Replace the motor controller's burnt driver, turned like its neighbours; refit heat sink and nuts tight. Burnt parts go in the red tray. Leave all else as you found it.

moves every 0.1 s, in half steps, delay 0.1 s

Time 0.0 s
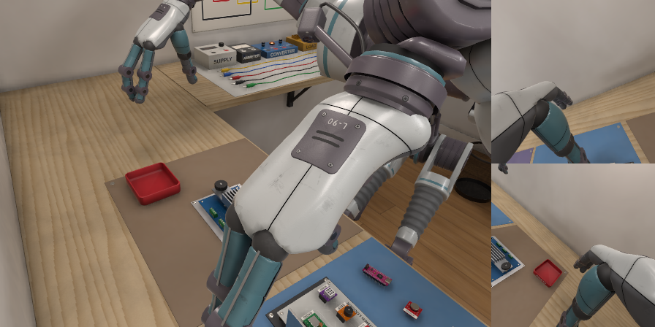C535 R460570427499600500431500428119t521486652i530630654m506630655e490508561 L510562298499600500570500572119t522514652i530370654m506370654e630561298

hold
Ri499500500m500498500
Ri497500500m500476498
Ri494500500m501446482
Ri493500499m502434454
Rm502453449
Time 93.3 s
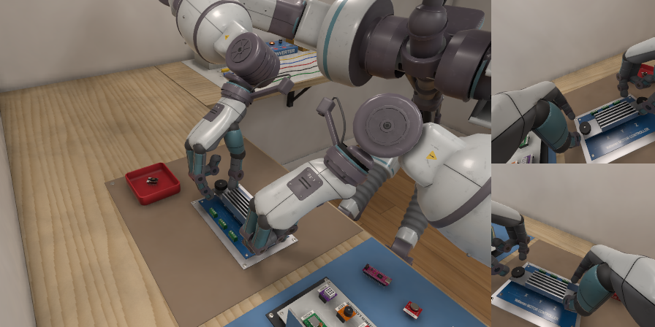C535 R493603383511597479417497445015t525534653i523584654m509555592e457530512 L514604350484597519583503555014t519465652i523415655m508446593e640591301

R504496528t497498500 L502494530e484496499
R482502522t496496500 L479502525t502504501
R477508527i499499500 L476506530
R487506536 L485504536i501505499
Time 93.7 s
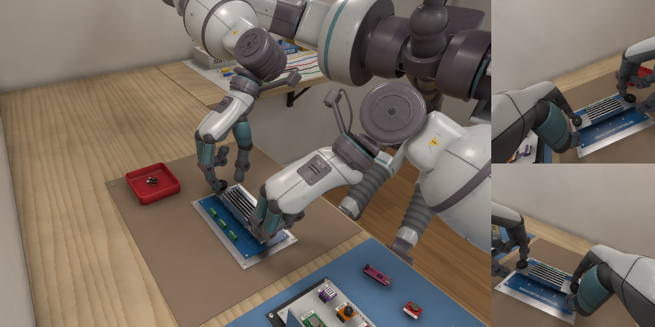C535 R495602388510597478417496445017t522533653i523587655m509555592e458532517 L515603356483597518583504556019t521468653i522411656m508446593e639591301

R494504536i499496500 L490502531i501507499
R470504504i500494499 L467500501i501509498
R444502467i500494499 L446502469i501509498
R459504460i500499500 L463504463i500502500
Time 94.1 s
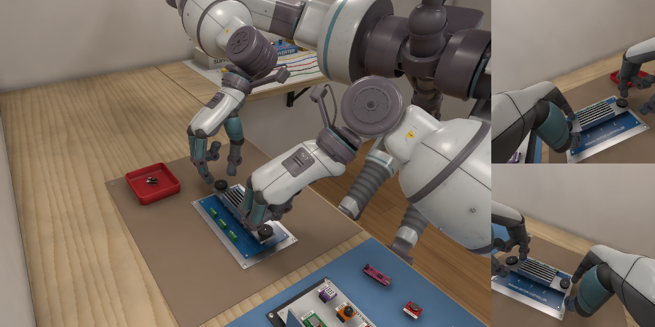C535 R489602392510597478416496445017t521532653i523584655m509555592e460535525 L510603360484597518583504555017t521469653i523417654m508446593e632592302

R496502470i500501500 L496504474i499498501
R519498475e492494465 L519498475e532494495
R522498471t505503500 L522498469t495495499e538492494
R515502464t509504501 L511502459t494493498i500499500e532494495
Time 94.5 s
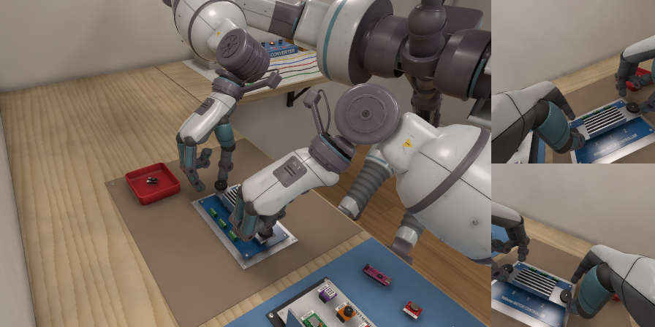C535 R488603387511597478417497445022t514527653i523584655m509555592e458533519 L509603355484597518583503555022t526474654i523416655m508446593e633591302

R511502467t511508500 L508504459t494490498e528496496
R532502495t509513499 L531506493t495487498e536496496
R551502528t505512498 L556502531t499491498
R537498539t499503499 L540498543t501500500
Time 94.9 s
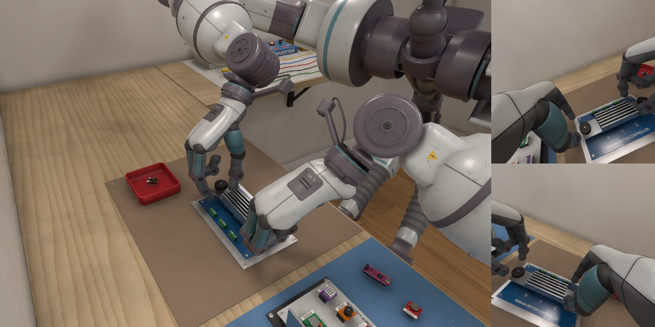C535 R493603383511597479417497445016t525533653i523584655m509555592e457531512 L514604350484597519583503555014t519465653i523416655m508446593e640590301

R504496528t497498500 L503496532t503504501
R482502522t496496501 L479502525
R477506527 L476506530
R488504537 L485504536t500501500i501505499
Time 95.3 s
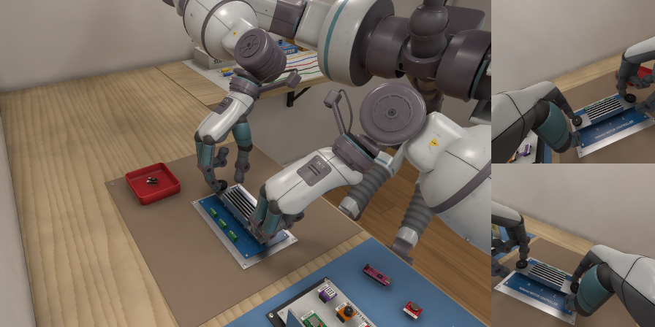C535 R495603388510597478417496445018t522532653i523588655m509555592e458532517 L515603356483597518583504556019t521467653i522411655m508446593e639591301

R494502536i499494500 L490500531i501507499
R470500504i500493499 L469500500i501509499
R444502467i500493499e497504495 L446500469i501508499
R459504460i500499500e493500479 L463504463i500501500
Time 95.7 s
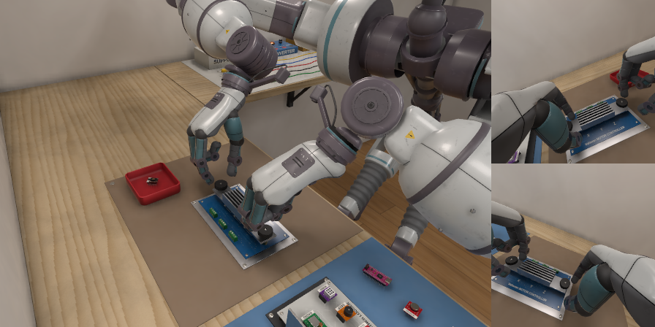C535 R489602392510597478416496445017t522531653i523583655m509555592e460534525 L510603360484597518583504555016t521468653i523417655m508446593e632592302

R496504470i500501500e493494469 L496504474i500498500
R519498475i500502500 L519498475
R522498471t505504500 L521498467t495495499
R515502464t508505500 L511502459t493494499i499499500
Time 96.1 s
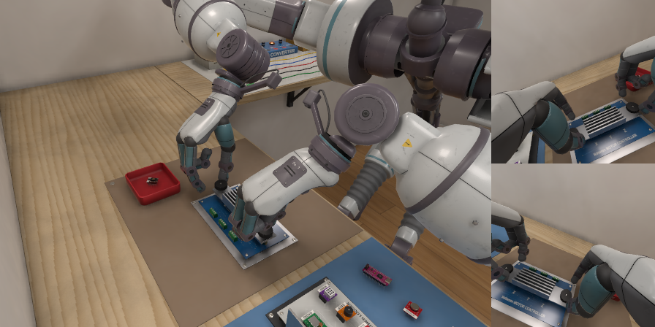C535 R488603387511597478417497445022t515527653i523584655m509555592e458533519 L509603355484597518583503555022t526473654i523416655m508446593e633592302

R511504467t510509499 L508504459t493491498
R530502496t508513498 L531506493t495488498e534494497
R551500530t504512498 L556504531e544492495
R537496539t500503500 L540498543t502500500e518498498
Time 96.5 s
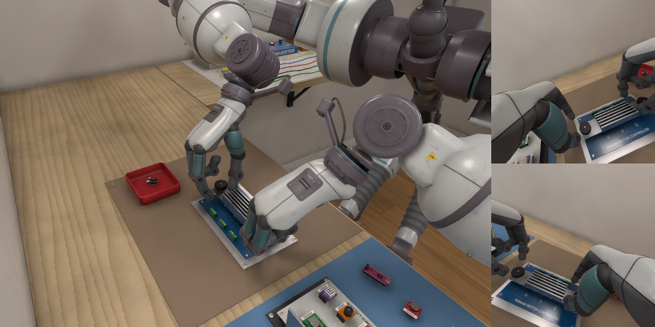C535 R493604383511597479417497445015t524534653i523584655m509555592e457531512 L514604350484597519583503555014t519466652i523416655m508446593e640591301

R504496528t497498500 L503496532t503503501
R482502520t497496501 L479502525
R477508527t497497501 L476506530
R488506537i499497500 L485504536i501505500
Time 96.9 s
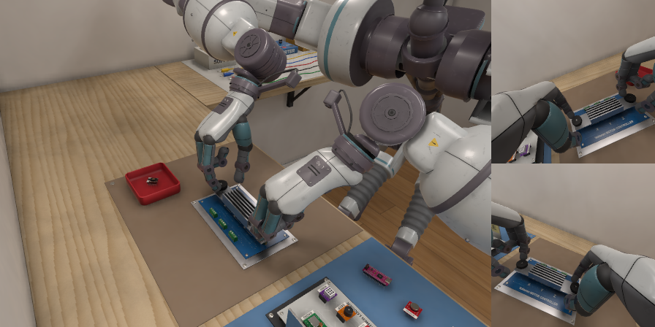C535 R495602388510597478417496445018t522533653i523587655m509555592e458532517 L515603356483597518583504556019t521468653i522411655m508446593e639591301

R494502536 L490500531i501507499
R470502504i500493499 L469500500i501509499
R444502469i500493499e497510495 L446502469i501508499
R459504460i500499500e493500479 L463504463i500501500
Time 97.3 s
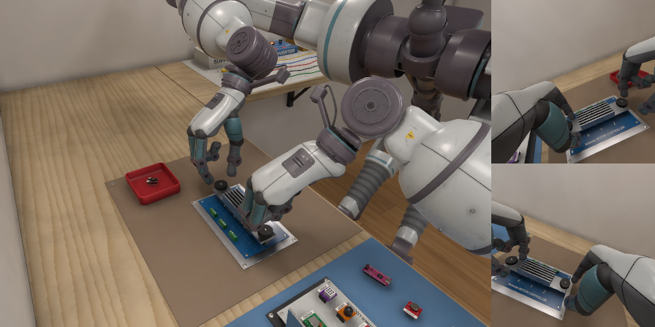C535 R489603392510597478416496445017t521532654i523584655m509555592e460534525 L510603360484597518583504555016t521468653i523417655m508446593e632592302

R496504470i500501500e495490466 L496502474i500498500
R519498475e494484462 L519498475
R522498471t505503499i500501500e493488457 L522500469t495495499
R515502464t509504499 L511502459t493494498
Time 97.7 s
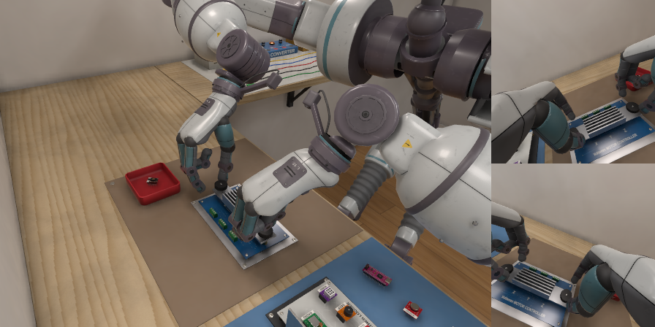C535 R488603387511597478417497445021t514527654i523584655m509555592e458533519 L509603355484597519584503555022t526473654i523416655m508446593e633592302

R511504467t511508499 L508502459t493491498
R532502497t509513499 L531504493t495488498
R553500529t505511499 L558502532t499492499e544494495
R539496539t500504500 L542496544t502500500e518496498
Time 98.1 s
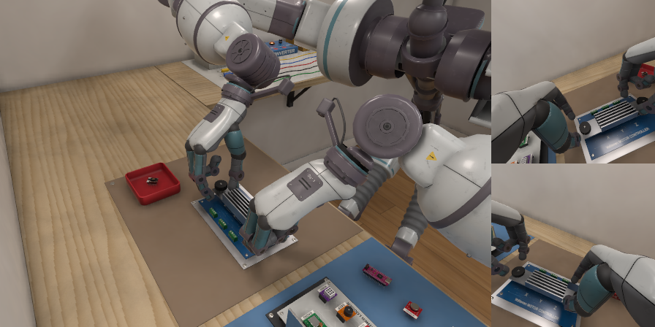C535 R494604383511597479417497445016t525533653i523584655m509555592e457531512 L514604350484597519583503555014t518466653i523416655m508446593e640591301

R506496529t497498500 L507494533t503503501e486500501
R485502524t496497500 L481502527e464504504
R478508529t497497500 L476506530e462504502
R484506538i499496499 L481508535
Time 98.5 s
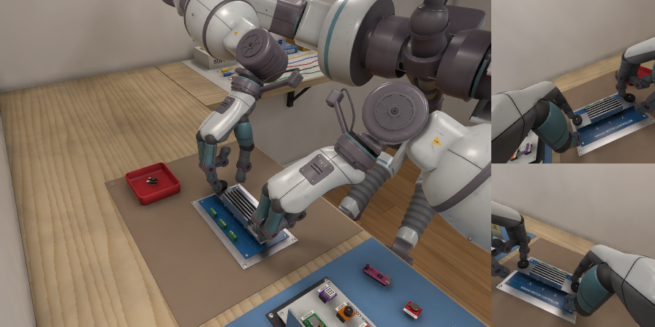C535 R495602388510597477417495445018t522533653i523589655m509555592e458532517 L516602357483597518583504556019t521468653i522412655m508446593e640591301

R487506536i499493499 L484508530i501506500
R466504501i500491499 L463508500i500508500
R441502464i500493499 L444506467
R456504456i500499500 L461504459i500501500
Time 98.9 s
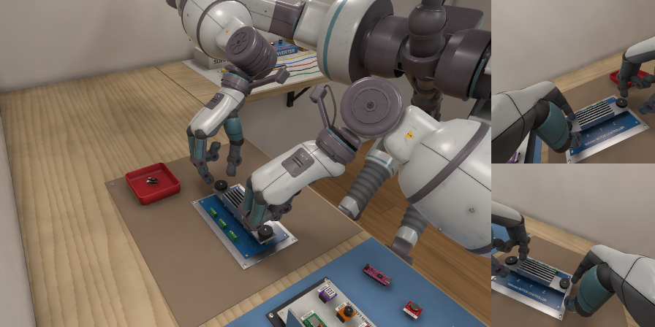C535 R489603392510597478416496445016t522532653i523583655m509555592e460535525 L510603360484597518583504555016t521468653i523417655m508446593e632592302

R493502469i500502500 L494502471i500498500
R517498476t502502500e492494463 L515500474e531492493
R522500469 L519500467t495494499
R517504464t509505500 L513502458t493492498
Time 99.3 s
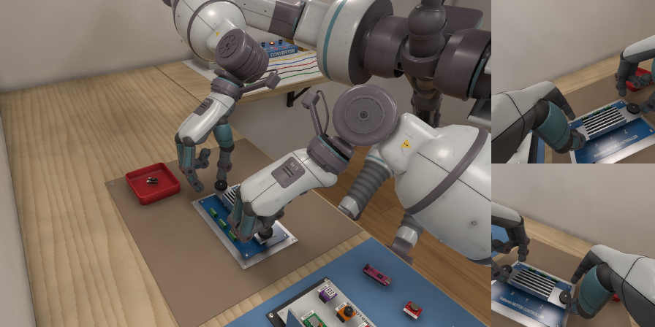C535 R487603387511597478417497445021t513527653i523584655m509555592e458533519 L508603355484597519584503555023t528474654i523416655m508446593e632591302

R511504465t513509500 L507502456t491490498
R503502475t514515500 L501504467t490485497
Rt510517499 Lt494484497
Rt503511498 Lt500496500
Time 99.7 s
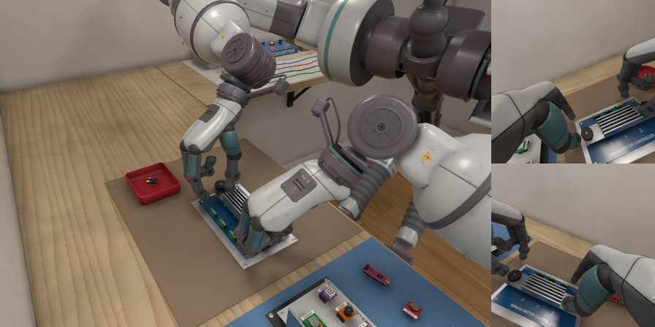C535 R489603380510597479417497445017t525532654i523584655m509555592e457531511 L510603347484597519583503555015t518466652i523416655m508446593e638590301

R501498504 Lt503503501
Rt499502499 Lt504505501
Rt497499500
Rt496495501 Lt502503501
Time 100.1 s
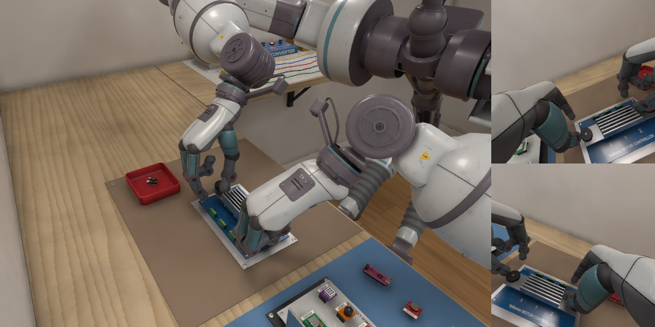C535 R489603381510597478416497445009t527539652i523584655m509555592e457531511 L510603348484597518583504555015t520466653i523416655m508446593e638590301

R500502500t495494501 L500502500
Rt495494501
Rt494493501
Rt494492501
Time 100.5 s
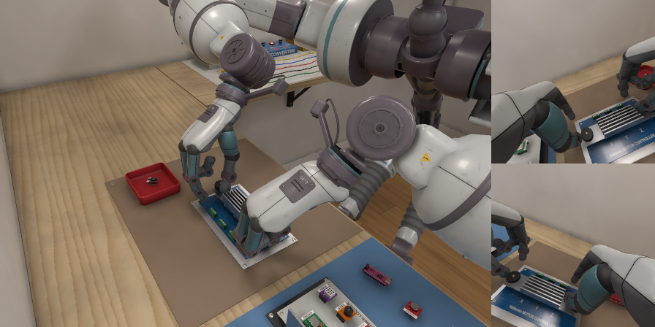C535 R489603380510597478416497445011t525538652i523584655m509555592e457531511 L510603348484597518583504555017t521468654i523416655m508446593e638590301

Rt494491501 L500500502t501501500
R520502516t493490501 L519500514
R551502536t493489501 L553500536
R554500543t493490501 L557498545
R523498532t499499500 L524496536
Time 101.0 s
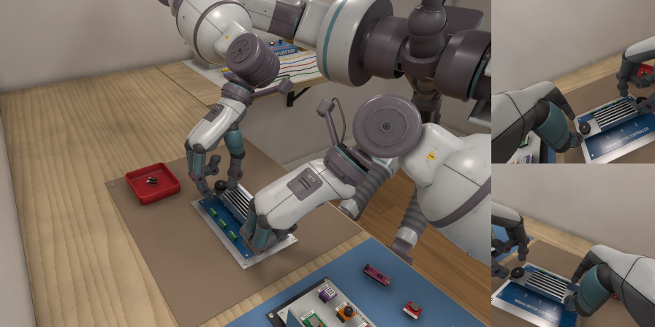C535 R494603384511597478416497445019t520529653i523584655m509555592e457530512 L514604351484597518583503555018t522469654i523416655m508446593e641591301

R493502524t503504500 L489500527t500499500
R479506527e505520542 L475504528e464496502
R481504535t503504500i499497500e504524548 L477502536i501505499
R489504541i498495500 L484500540i501508499
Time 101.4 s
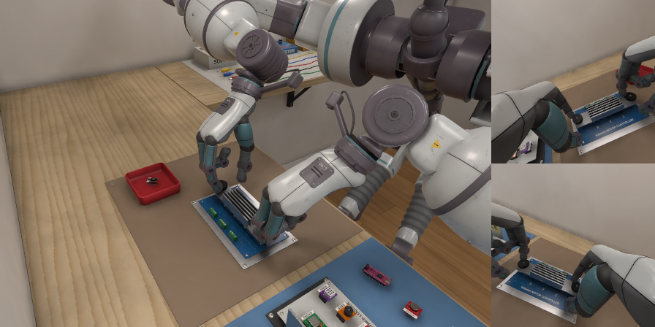C535 R496602388510597477417496445021t520530653i524588655m509555592e458532518 L517603356483597518583504556020t522468654i522410656m508446593e639591301

R495508536i498493499 L492500530i502512498
Ri499490499 L499500515i502514498
R504502501i500493499 Li501512498
Ri500496499
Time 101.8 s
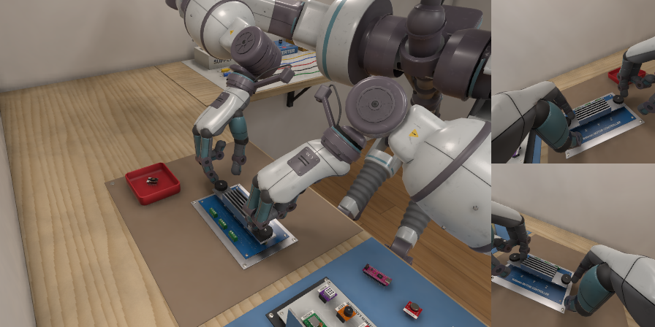C535 R493603395510597477416496445017t521532653i523584655m509555592e460535525 L514603363484597518583504555017t522468654i523416655m508446593e634591302

hold
R494494491t500498500i499499499 L494492493t499504500i499502499
R483486479t500494500i498504499 L484478483t499507500i498496499
R479464478t500491500i498510499 L486456472t500510500i498490500
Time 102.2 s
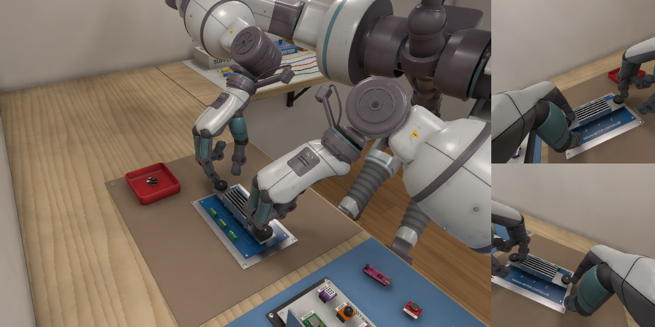C535 R493603395510597478416497446016t521532653i523582655m509555592e460535525 L513603362484597518584504555016t522469654i523418654m508446593e634591302

R483436489t500489500i498514500 L503430469t500511500i498485501
R492418512t500489500i499514501 L530420467t500511500i499485501
R502418536t500489500i499512501e519492549 L552426464t500509499i500488500e552454485
R505436544t500493500i500507500 L556444465t500506500
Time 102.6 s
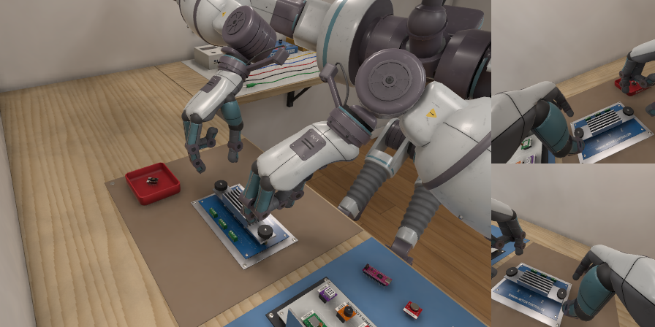C535 R490591393510597478416497445035t521520653i521596654m509555592e461530526 L514590355484597518583503555037t521482654i521404655m508446593e634584300

R505456534 L541460473t500503500i500497500
R502476518 L523478483
R497492507
hold
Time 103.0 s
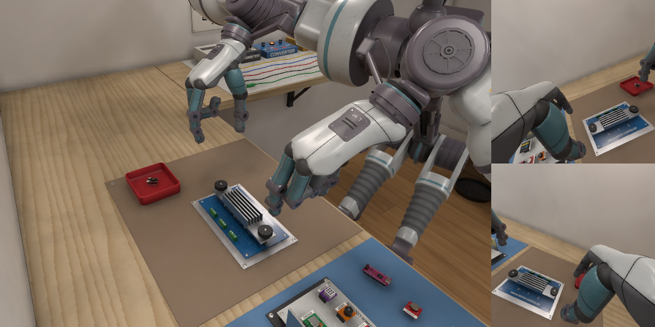C535 R491581400510597478416496445045t521513653i521603654m509555592e465530535 L524581350483597518583504555046t521488653i522397655m508446593e644579298

hold
hold
hold
hold
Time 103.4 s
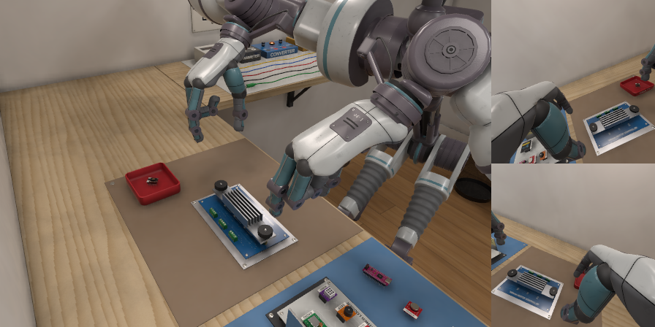C535 R491581400510597478416496445046t521513653i521603654m509555592e465530535 L524581350484597518583504555046t521488653i522397655m508446593e644579298

hold
hold
hold
hold
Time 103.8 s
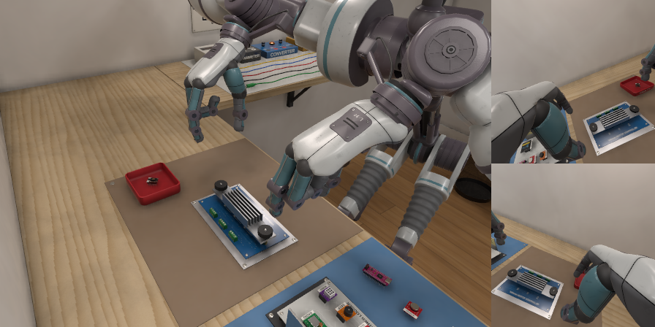C535 R491581400510597478416496445046t521513653i521603654m509555592e465530535 L524581350484597518583504555046t521488653i522397655m508446593e644579298

hold
hold
hold
hold
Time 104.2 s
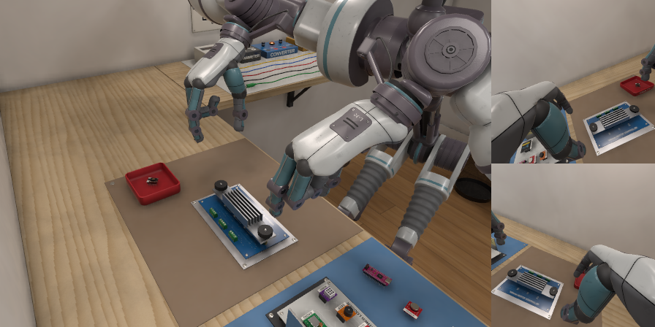C535 R491581400510597478416496445046t521513653i521603654m509555592e465530535 L524581350484597518583504555046t521488653i522397655m508446593e644579298

done
